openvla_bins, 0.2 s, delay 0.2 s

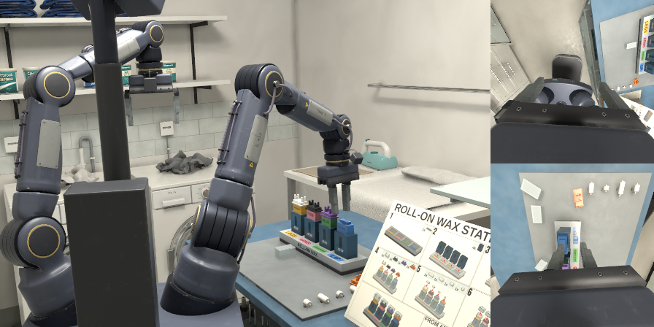R 263 123 1505, 9 99 13, -85 14 -51, 31. L -244 -115 1457, 4 98 20, 99 -6 10, 110. Base. Camera 622, -4 -98 -20

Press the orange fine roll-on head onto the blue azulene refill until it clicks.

138 155 105 123 123 125 72 128 128 128 128 128 128 255 128 128 128
